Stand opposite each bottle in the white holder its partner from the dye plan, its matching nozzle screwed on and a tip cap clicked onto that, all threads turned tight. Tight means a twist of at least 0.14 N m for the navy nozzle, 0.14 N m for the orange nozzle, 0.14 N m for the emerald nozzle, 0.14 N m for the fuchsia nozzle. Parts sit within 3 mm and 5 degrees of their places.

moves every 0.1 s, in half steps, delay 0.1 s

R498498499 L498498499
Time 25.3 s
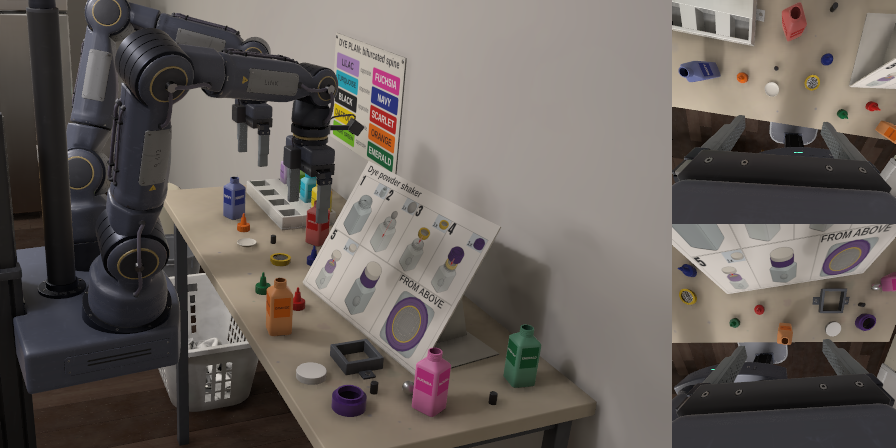C521 R492623595500600500546500411110e435552543 L458626685500600500547500411110e382551683

R498494499 L498494499
R498482499e500482500 L498482499e500482500
R498466499e500464500 L498464499e500464500
R498450499e500454500 L498450499e500452500
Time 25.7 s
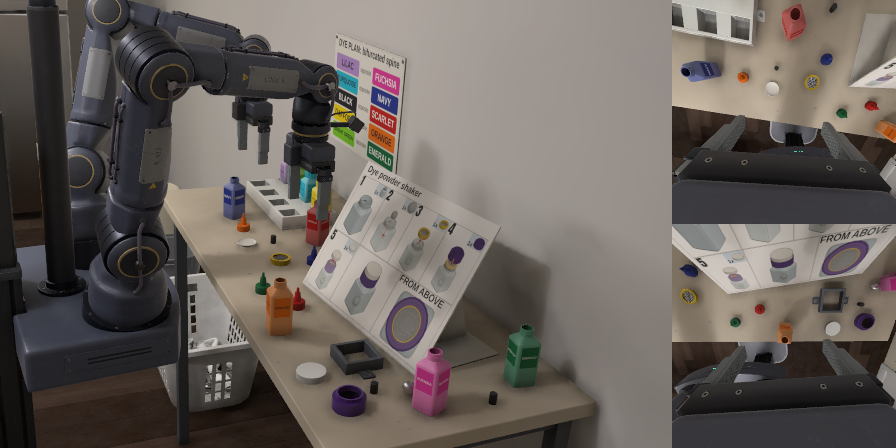C521 R493619595500600500547500411110e435548543 L459622685500600500547500411110e382548683

R496444499e500456500 L498444499e498456499
R498448499e500456500 L498448499e500456500
R498454499e500456500 L498454499e500456500
R498456499e502456501 L498458499e502456501
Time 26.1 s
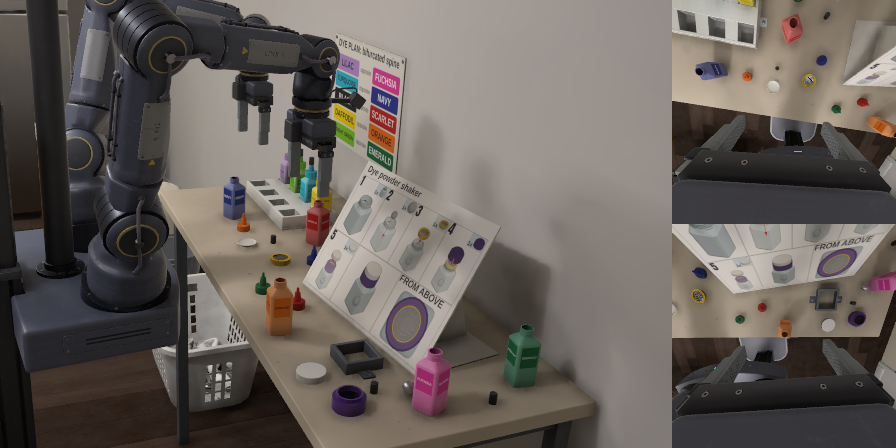C521 R492608594500600500547500412110e435539543 L459610685500600500547500411110e382539683

R498456499e502456501 L498458499e500456500
R498464499e502456501 L496464499e502456501
R498480499e502468501 L496480499e502468501
L498494499
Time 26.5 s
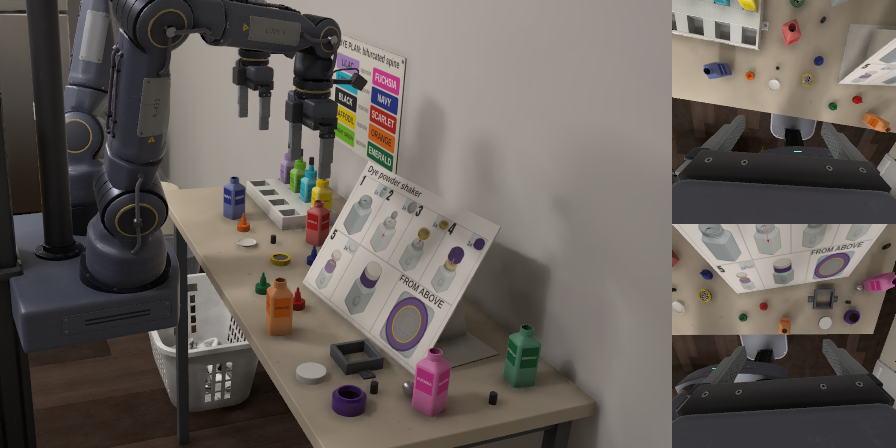C521 R492602595500600500547500411110e435530543 L458605685500600500546500411110e382530683

hold
hold
hold
R511510483500498500460
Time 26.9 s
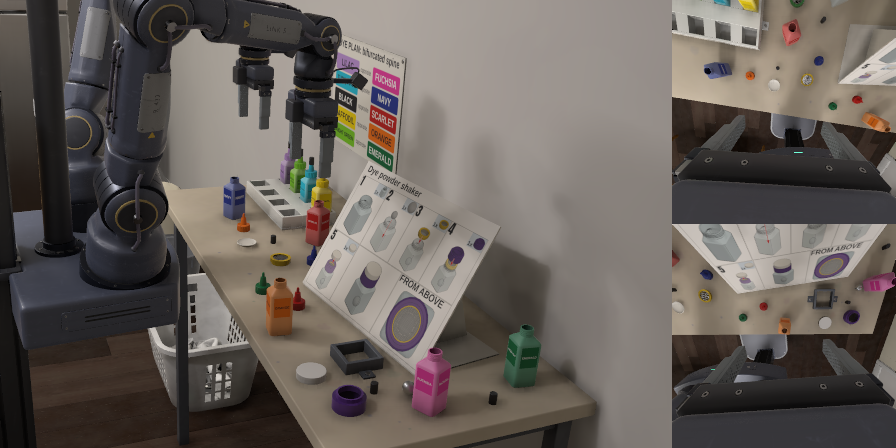C521 R492602594500600500547500411110e435530543 L459605685500600500547500411110e382530683

R527524464500494500460
R547538441500490500460 L498498499
R559546428500488500464
R566552419501486498500
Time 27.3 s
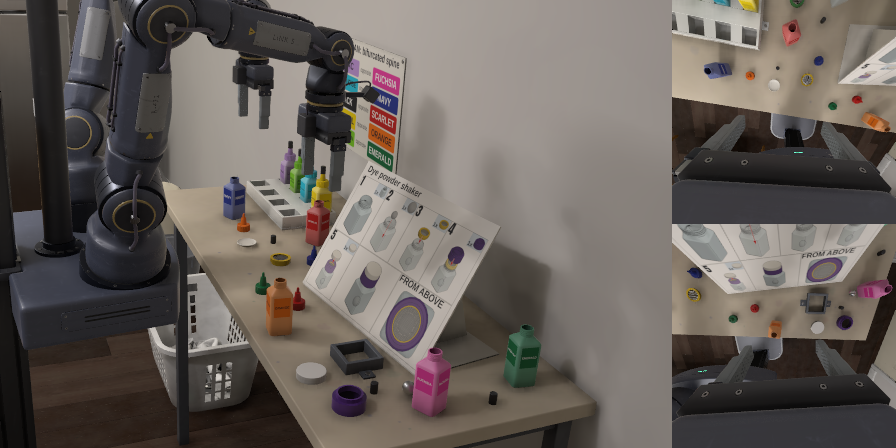C521 R502609584500600500552500415076e438531543 L459605685500600500547500411110e382530683

R568556418501486498500
R571558415501486498500
R571556415498486499500
R569554414498486499500
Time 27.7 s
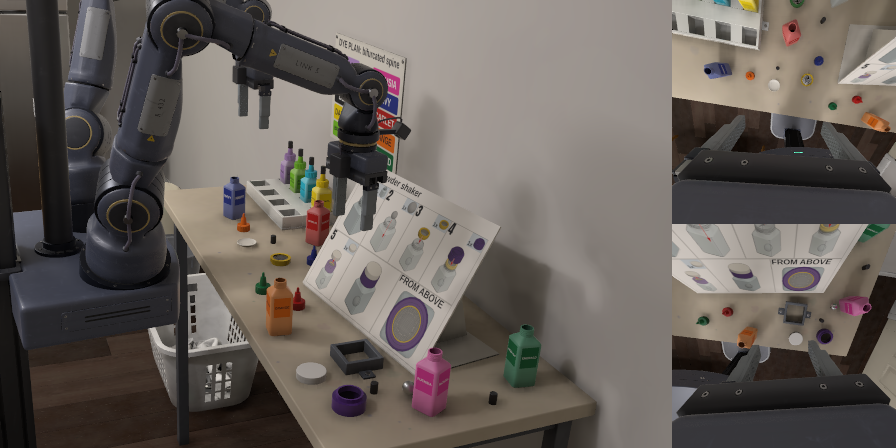C521 R518623564500600500561500421069e447533544 L459605685500600500547500411110e382530683

R569556416498486499500
R569556416501486498500
R568554418501486498500
R569554416501486498500
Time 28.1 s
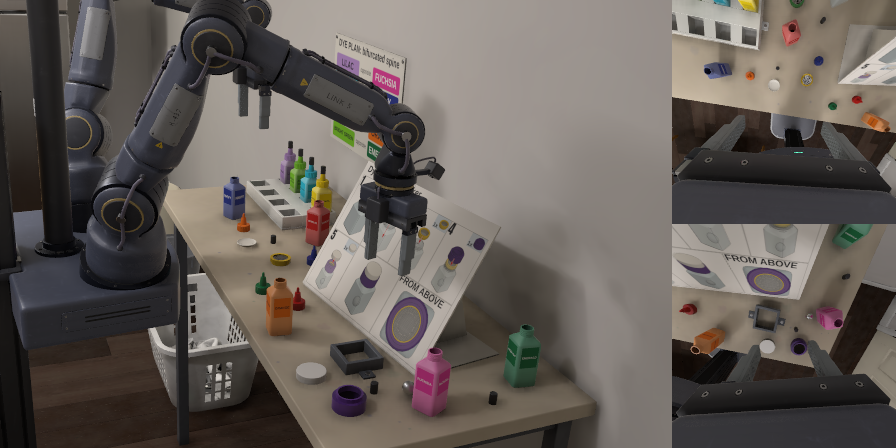C521 R531633549500600500568501427069e461541543 L459605685500600500547500411110e382530683

R568554418498486499500
R564554425499488498500
R557552435501488498500
R535548458
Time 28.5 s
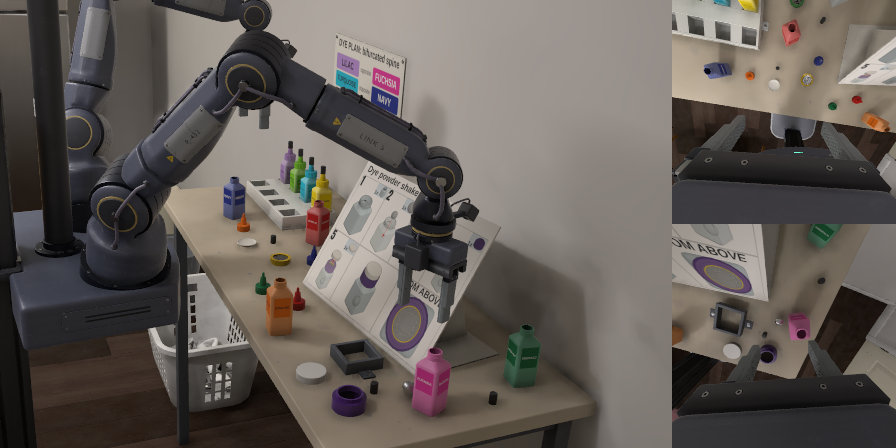C521 R546646531500600501575501434069e474553539 L459605685500600500547500411110e382530683

R516542480
R503524497
hold
R497498503498498499500
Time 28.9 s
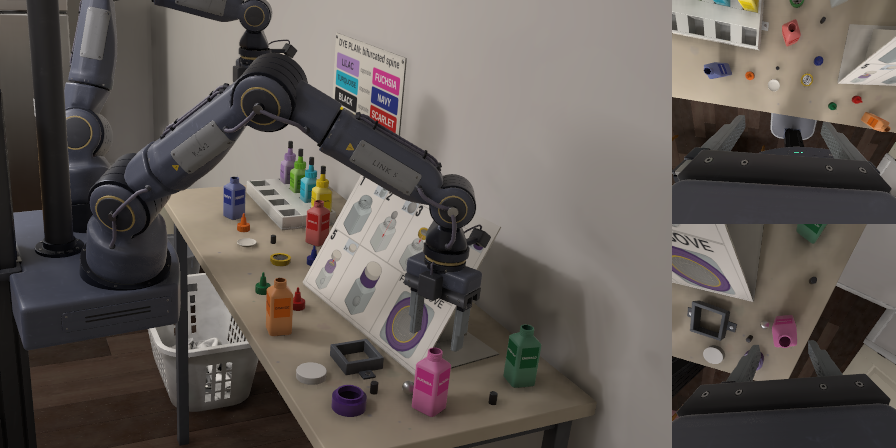C521 R547651530500600500575500434069e477557538 L459605685500600500547500411110e382530683

hold
R498498501500500500500
R498502501
R498520499
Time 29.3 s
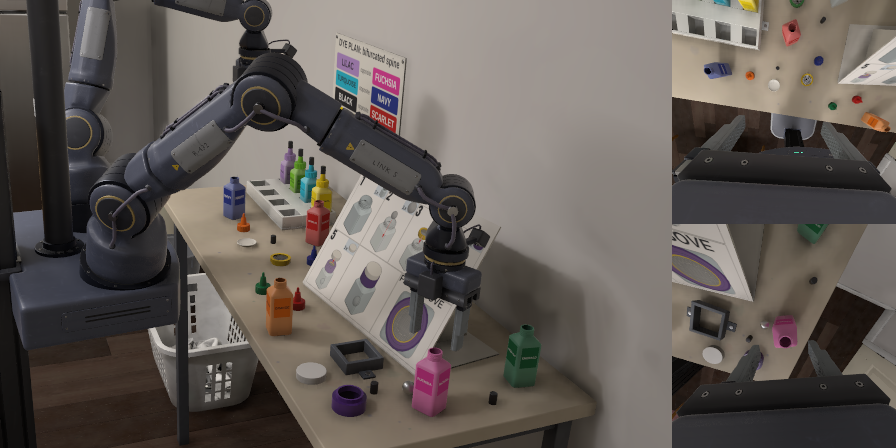C521 R547651530500600500576500435069e478557538 L459605685500600500547500411110e382530683

R500540500
R500556500
R500560500
R498554499
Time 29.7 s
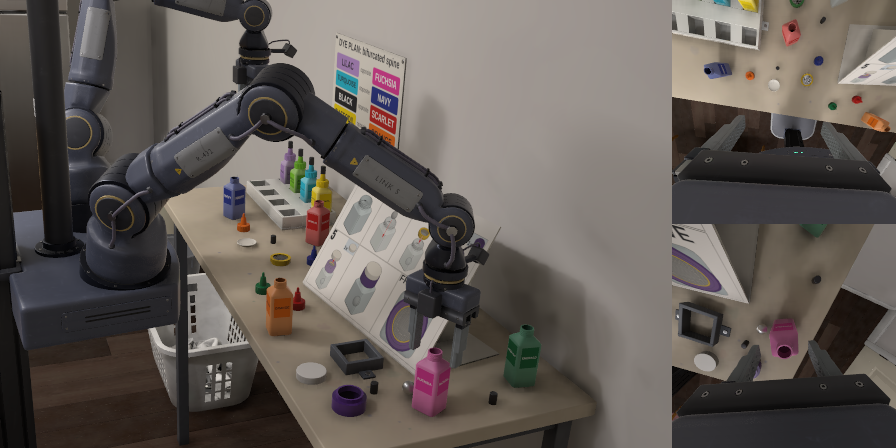C521 R548664530500600500576500435069e481562537 L459605685500600500547500411110e382530683

R496544501
R496524501
hold
hold
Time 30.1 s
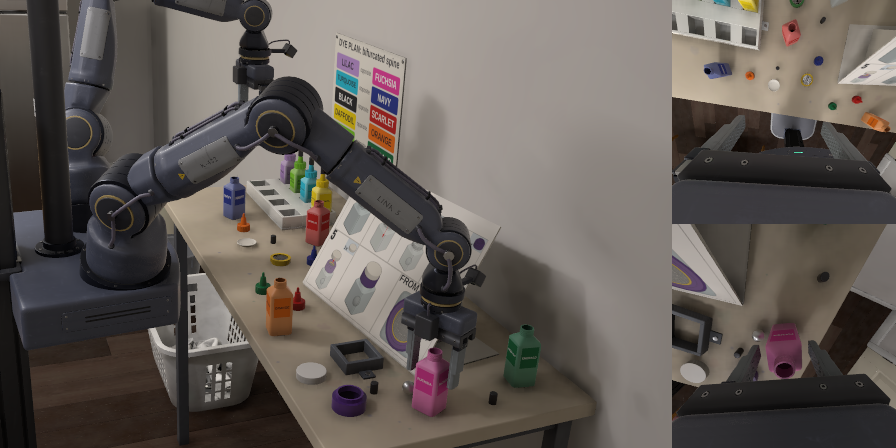C521 R547668530500600500576500435069e483565537 L459605685500600500547500411110e382530683

R498496501500500500472
hold
hold
hold
hold
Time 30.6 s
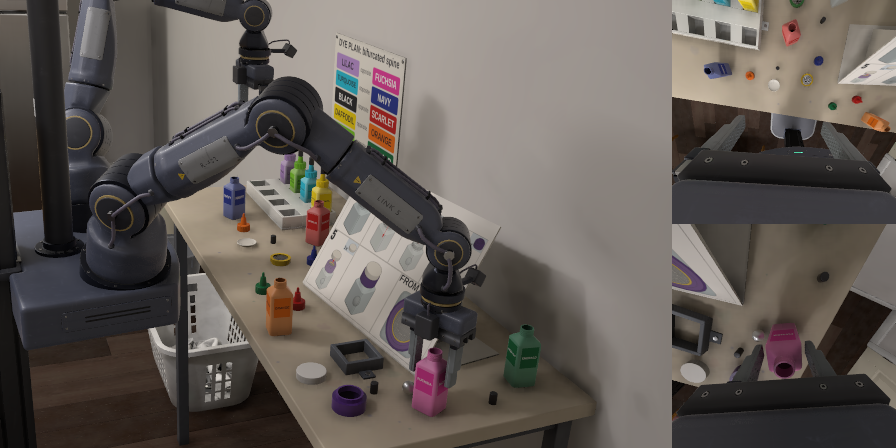C521 R547668530500600500576500435044e483565537 L459605685500600500547500411110e382530683

hold
hold
R498498499501500498496
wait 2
R498498501
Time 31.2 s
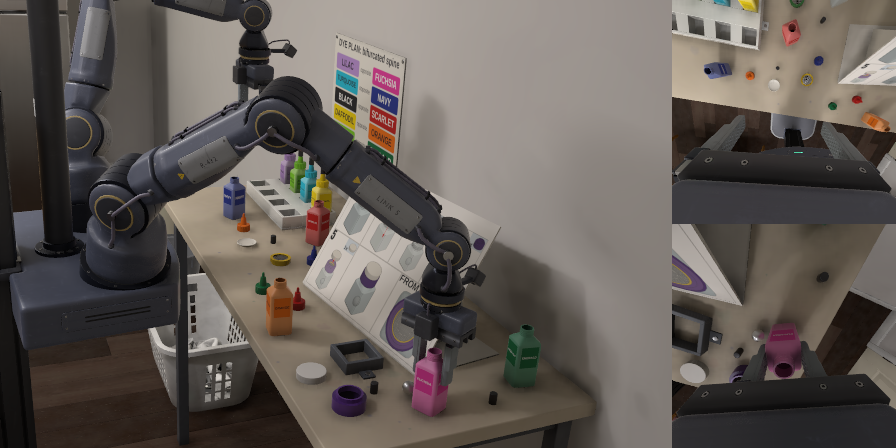C521 R547668530500600500576500435043e483565537 L459605685500600500547500411110e382530683

hold
hold
R498496501
R495496503
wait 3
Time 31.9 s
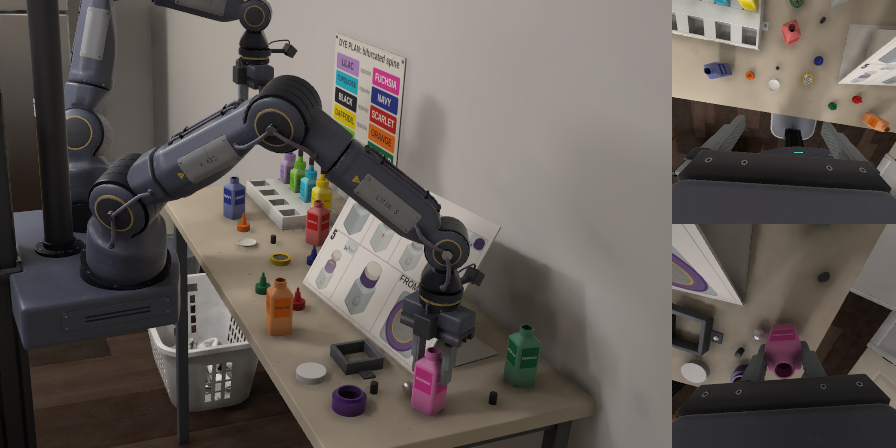C521 R547668530500600500576500435043e483564537 L459605685500600500547500411110e382530683

R498468499 L493500523
R498436499 L489502551
R498398501 L482504582
R496380505 L478506602
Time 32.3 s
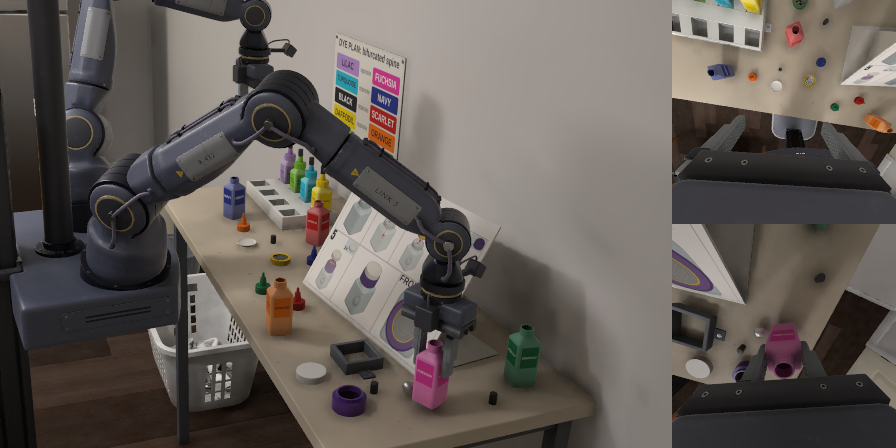C521 R547660530500600500576500435043e479559537 L458605691500600500546500411110e381531685

R491368516500502500500 L479506615
R483374535 L479506619
R468402566499506502500 L478506617
R455432595499508502500 L476506616
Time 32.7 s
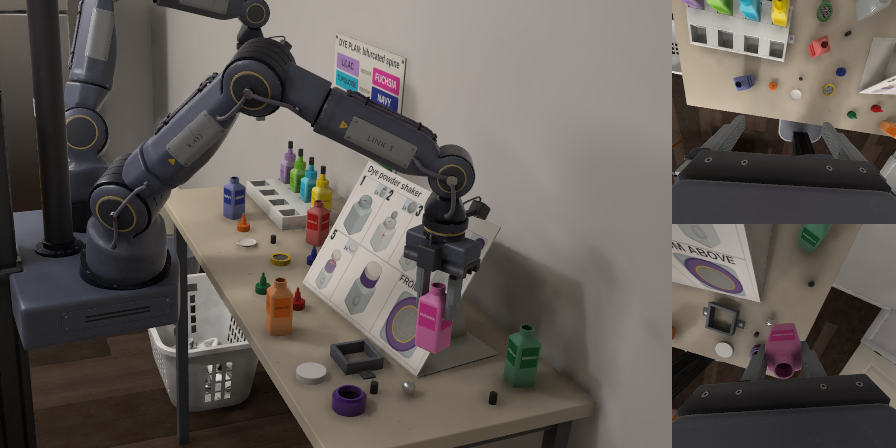C521 R545634535501600500575500434043e470548541 L454606715500600500546500411110e382532689

R446452611500508500500 L478506608
R444458619500510500500 L481506599
R443460621500510500500 L486504577
R446462618500510500500 L488502555
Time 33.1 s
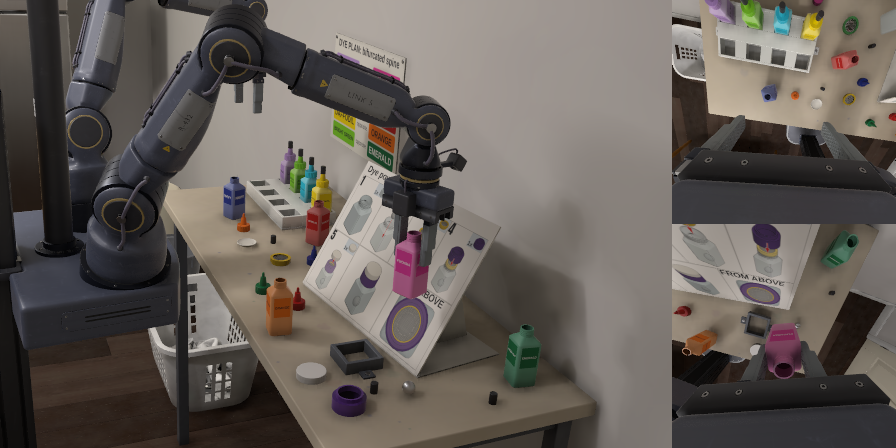C521 R535624558501600500570499429043e460539547 L450608736500600500547500411110e386536694

R445462615502510501500 L492500527
R445460617502508501500
R444460619502508501500 L498498499
R447462616500510500500
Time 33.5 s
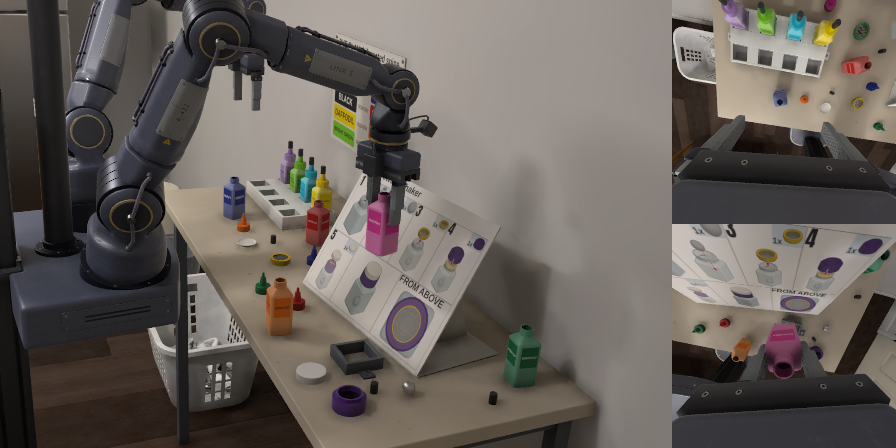C521 R524616583501600500566499424043e455535551 L449608741500600500546500411110e387536695

R448462614500510500500e504498522
R449464608500508500500
R458470586502506501500
R470480560502506501500 L499498498
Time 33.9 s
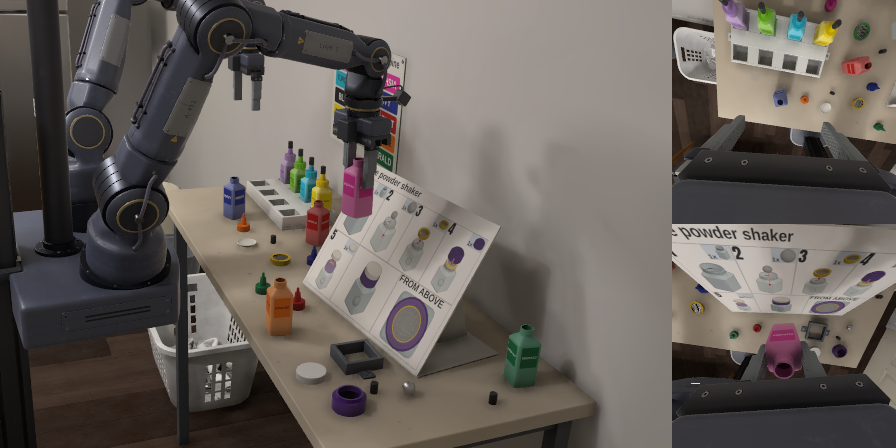C521 R513609606501600499561499420043e455534556 L449608742500600500547500411110e387536695

R484490533
hold
hold
hold
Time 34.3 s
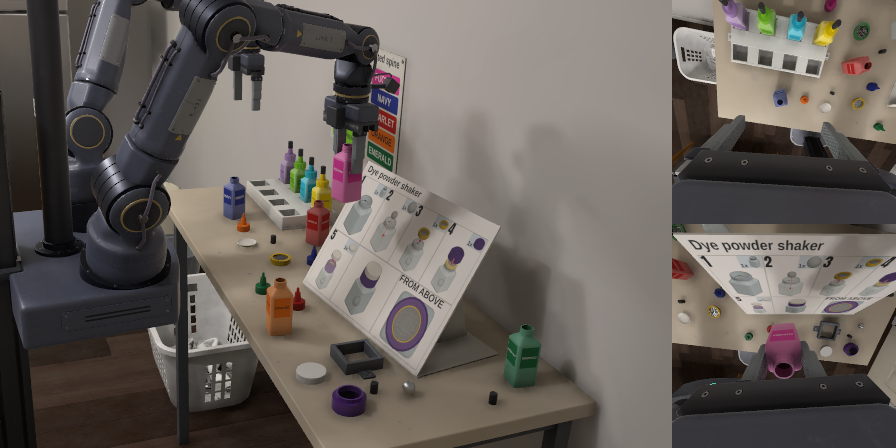C521 R511607612501600500559500419043e456534557 L449608742500600500547500411110e387536695

hold
R499498498
R499498496 L497498497
hold
hold
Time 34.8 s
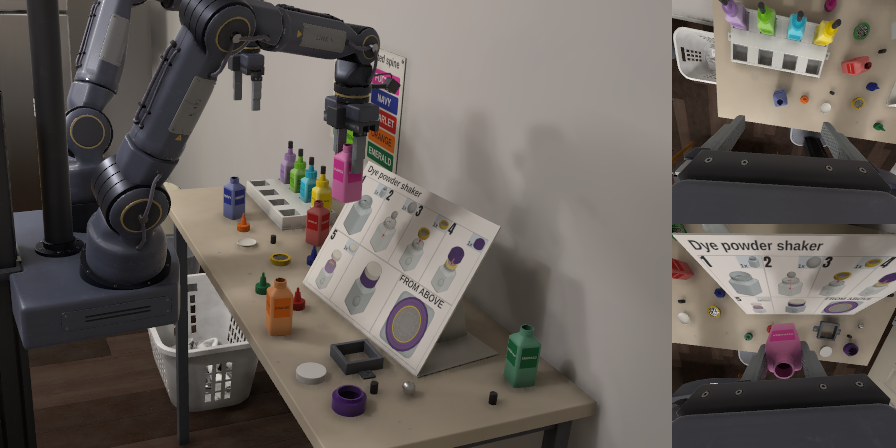C521 R511607612501600500559500419043e455534557 L449608741500600500547500411110e387536695

R499500498
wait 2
B501505499
B503514498
B506525497
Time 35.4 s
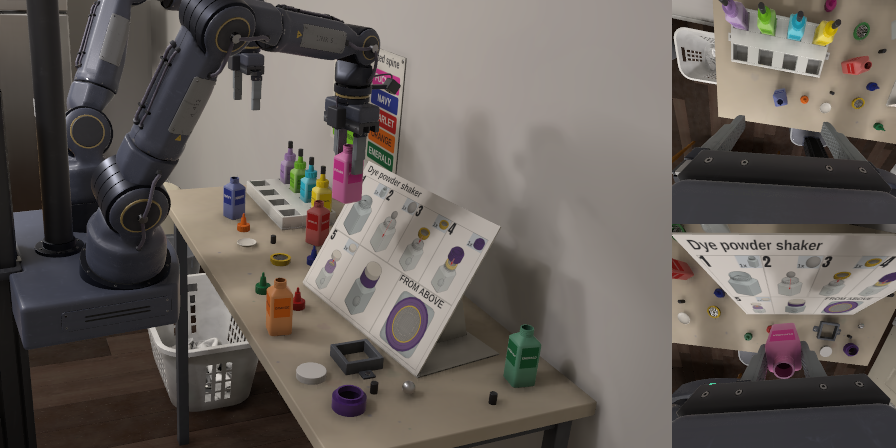C521 R510607613501600501559500419043e455534559 L449608743500600500546500411110e386536697

B509535495
B511543494
B512550493
B514558492
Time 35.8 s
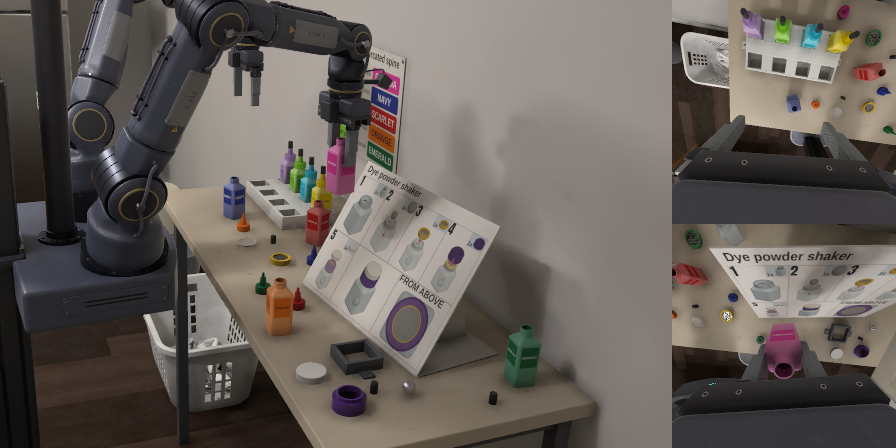C521 R506607631501600500557500418043e450534575 L447608761500600500545500411110e384536714

B516564491
B516566491
B516567491
B517570490
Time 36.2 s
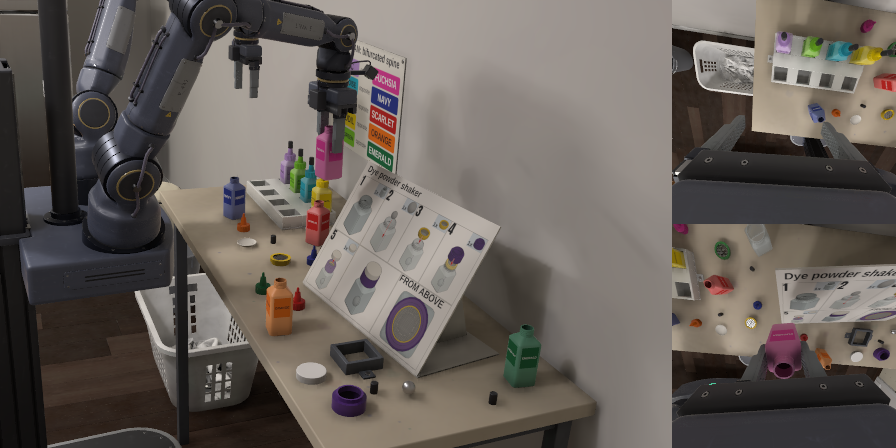C521 R500607652501600500555500417043e442534600 L444608784500600500542500409110e380536741

B517568490
B516564491
B515560492
B513554493
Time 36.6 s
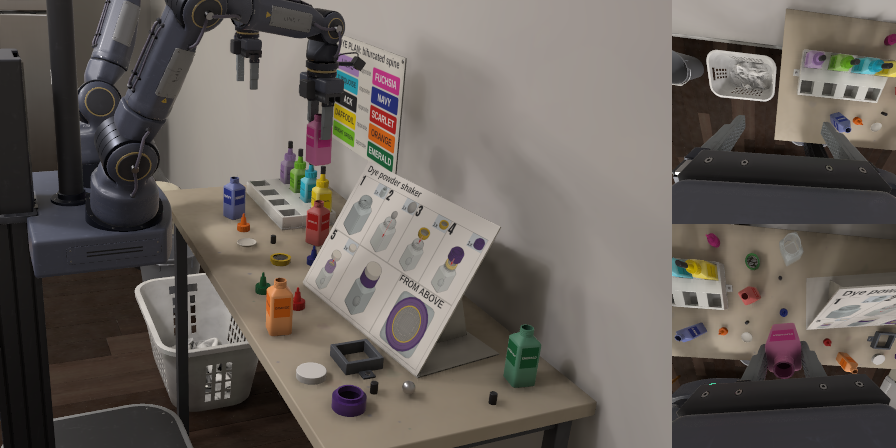C521 R494607680501600500553499415043e436534626 L442608813500600500540500408110e377536769

B512548493
B510540494
B507530496
L499496494 B505521498
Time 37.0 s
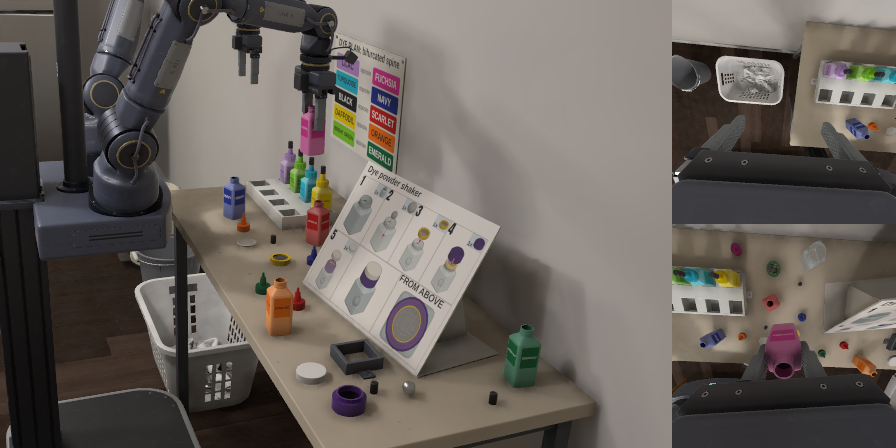C521 R491607693501600500551499414043e432534642 L441608828500600500538500408110e375536786

B503511499
hold
hold
hold
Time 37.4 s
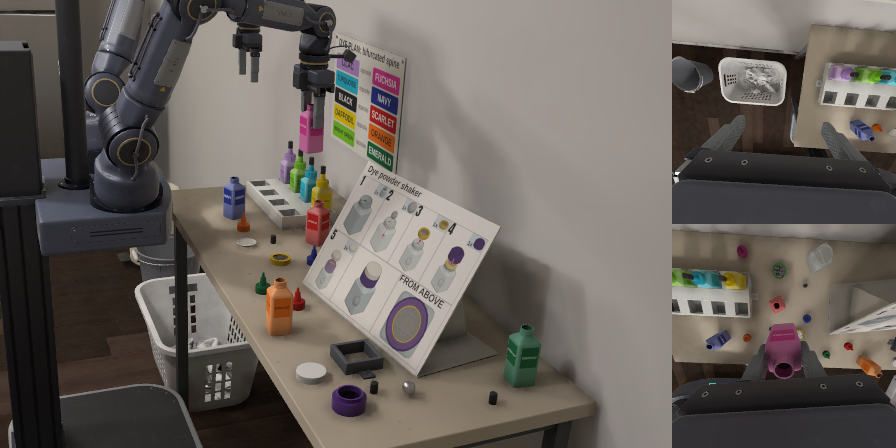C521 R491607694501600500551500414043e431534645 L441608829500600500538500408110e375536789

hold
R489506524
R478514551500502500500
R465522581500504500500
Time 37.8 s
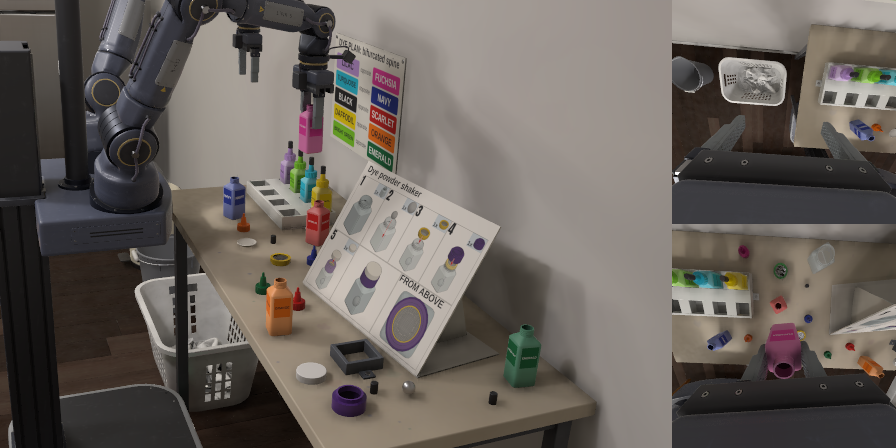C521 R489609701501600500550500414043e432535647 L441608829500600500538500408110e375536789

R458526598500504500500
R454530609500504500500
R453532613502504500500
R452532617502506500500 L498498498
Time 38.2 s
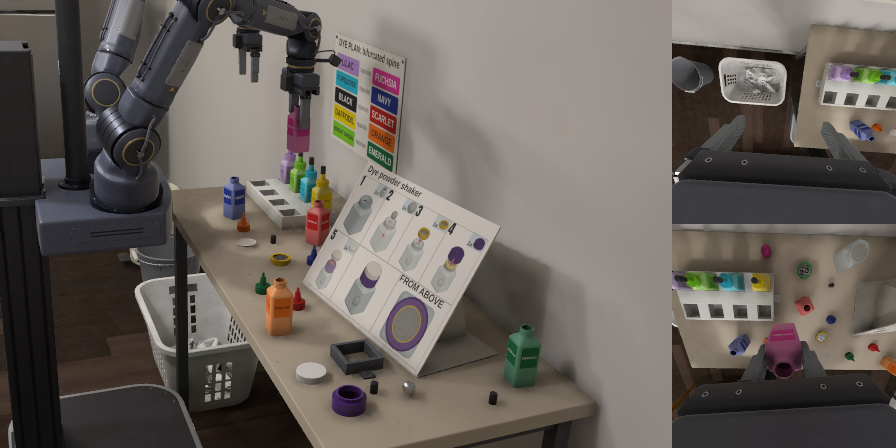C521 R481615721500600500548500412043e438537659 L441608829500600500538500408110e375536789

R453530613
R452530617500504498500
R453532615500504498500
R452532617502506500500
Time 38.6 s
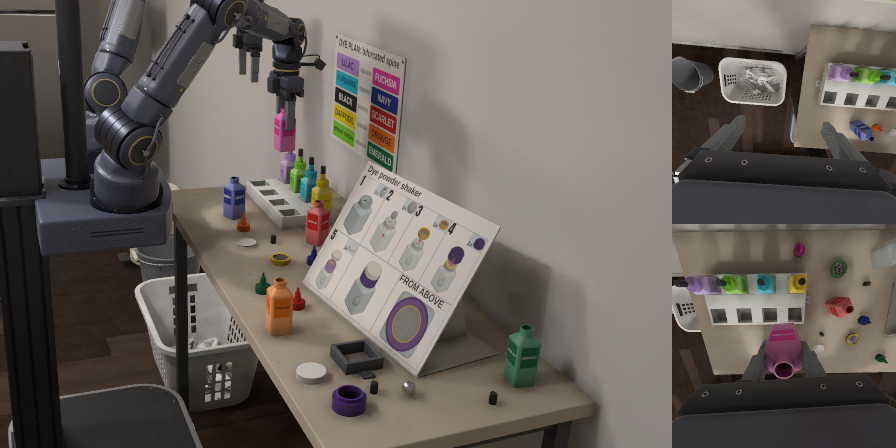C521 R470623749501600499545499411043e441541677 L441608829500600500538500408110e375536789

R453532613502506500500
R453532611
R453532611502504498500
R456536609502504500500
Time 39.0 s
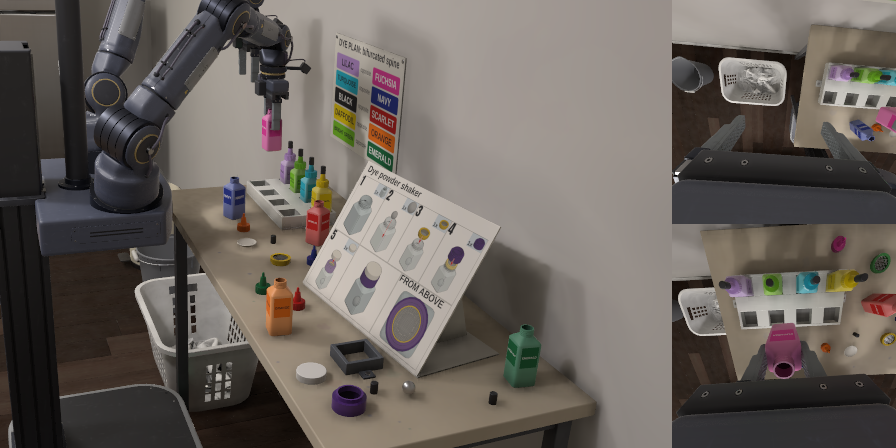C521 R462629770501600500542499409043e440549697 L441608829500600500538500408110e375536789

R459546602502504500500
R468566577500504500500e495566575
R480580547
R493574517
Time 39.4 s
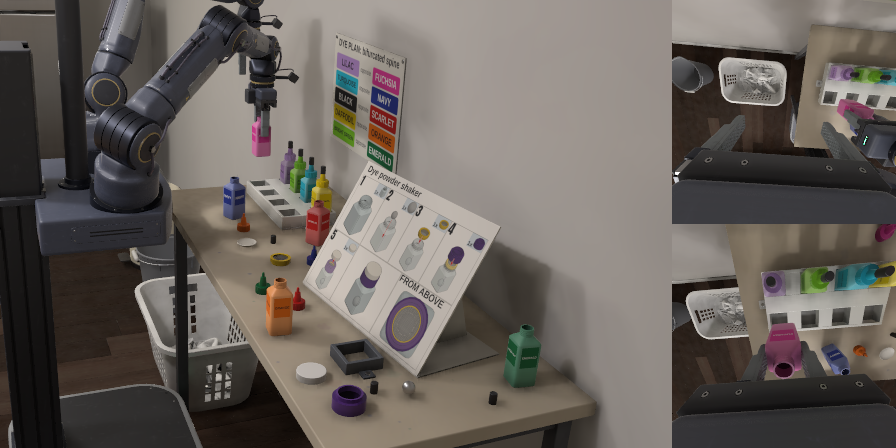C521 R455644787500600499539499408043e438562713 L441608829500600500538500408110e375536789

R498558502
R499532496
R499510496
hold
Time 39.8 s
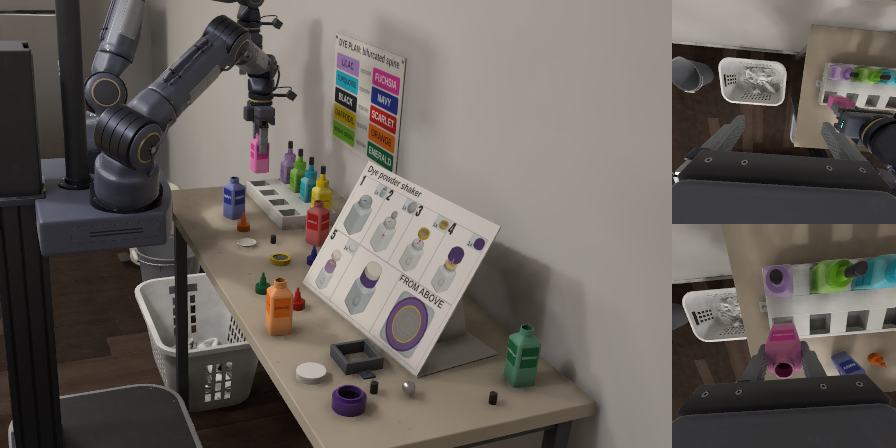C521 R454650787501600500539499408043e439565715 L441608829500600500538500408110e375536789

hold
hold
hold
R501496496
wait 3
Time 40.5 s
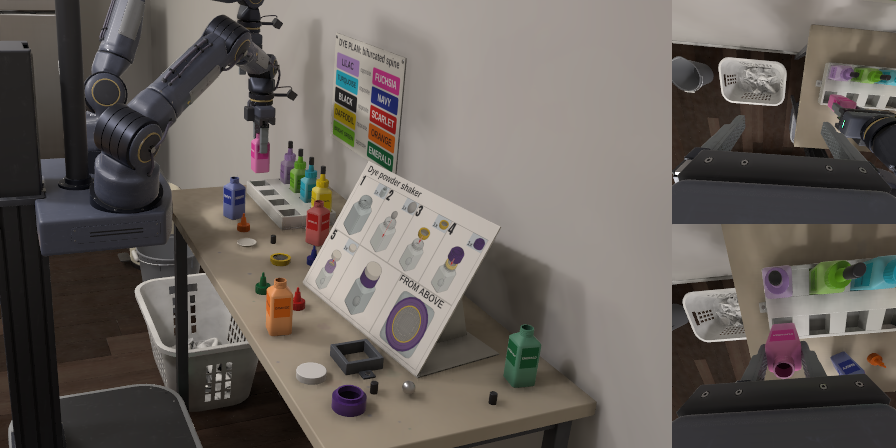C521 R455650787501600500539499408043e439565715 L441608829500600500538500408110e375536789

R498510500
R498522502
R500526502
R500522500502502500500
R500520498
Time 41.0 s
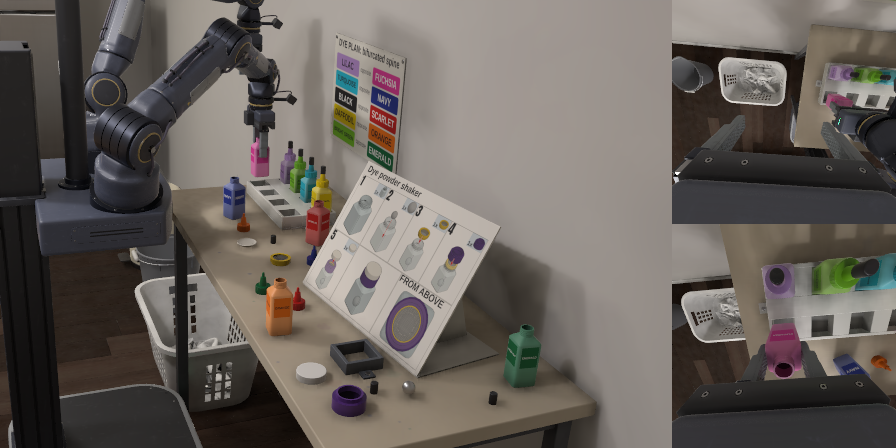C521 R455655788500600500539500408043e439567716 L441608829500600500538500408110e375536789

R498522498
R498520498
R498522498
R499524496
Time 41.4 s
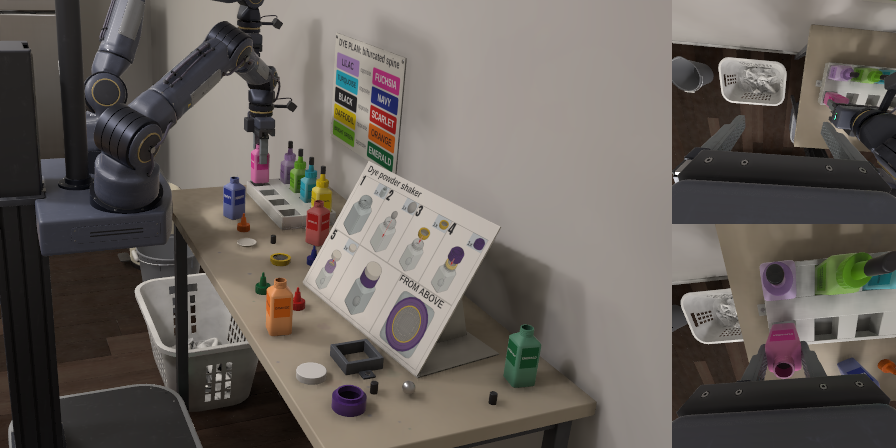C521 R455660788500600500539500408043e440569717 L441608829500600500538500408110e375536789

R499528496
R498530498
R498528498
R498516498
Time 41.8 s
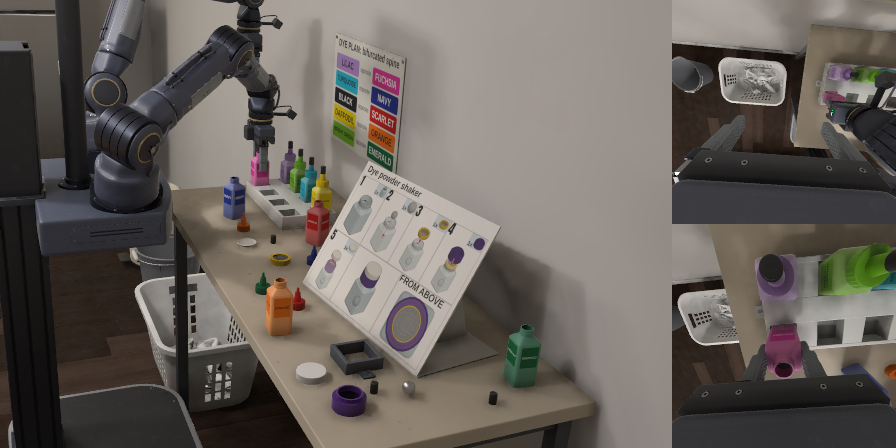C521 R455666788500600500539500408043e441572719 L441608829500600500538500408110e375536789

R498506498
hold
hold
R498498498500500500518
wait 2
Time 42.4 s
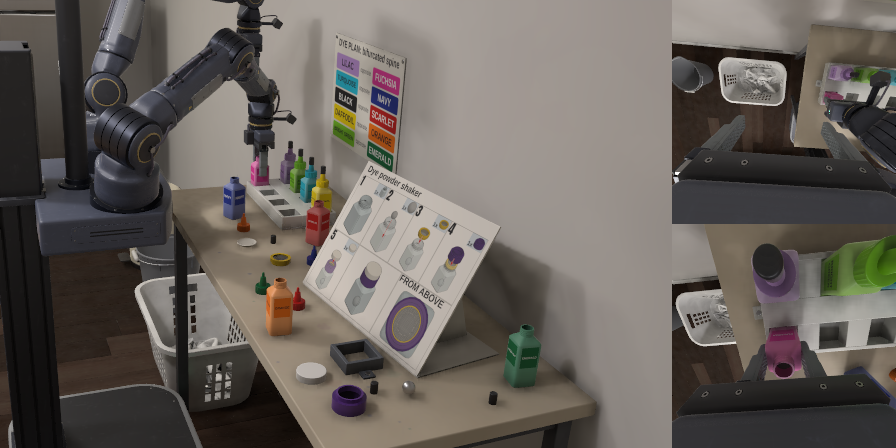C521 R455667788500600500539500408043e441573719 L441608829500600500538500408110e375536789

hold
hold
hold
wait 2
R500470498
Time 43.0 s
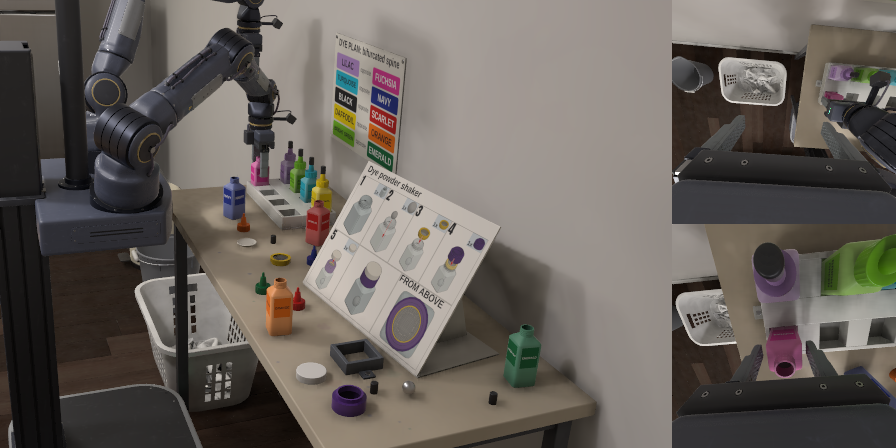C521 R455667788500600500539500408061e441573719 L441608829500600500538500408110e375536789

R499438494500498500507
R493410476500494500500
R484408448500490500500
R477432412500482500500
